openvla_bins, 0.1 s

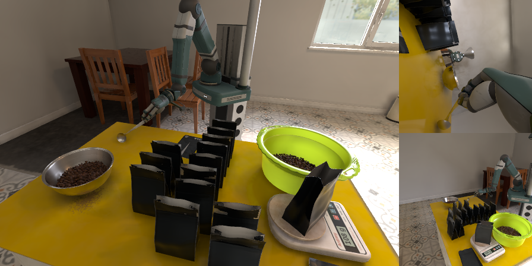R -238 -60 843, -66 75 1, -6 -3 -100, 0, tips 15 40 123, 21 52 125, 4 51 124. Camera 487, 3 -87 -50

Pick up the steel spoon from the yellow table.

131 133 129 127 127 127 0 128 126 129 128 129 129 128 129 128
